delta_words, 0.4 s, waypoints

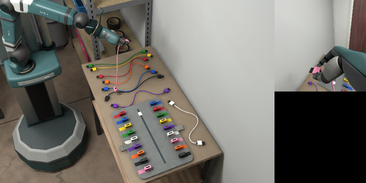R -61 1021 1195, 66 64 41, 53 0 -85, 12, tips 12 26 124, 16 60 126, 6 45 62. Base. Camera 1434, 0 76 65, 100 0 0

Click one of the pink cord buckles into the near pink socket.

R right 44 up 38 away 50 ccw 5 close 11t507535487i507466482m500500500 B500500500
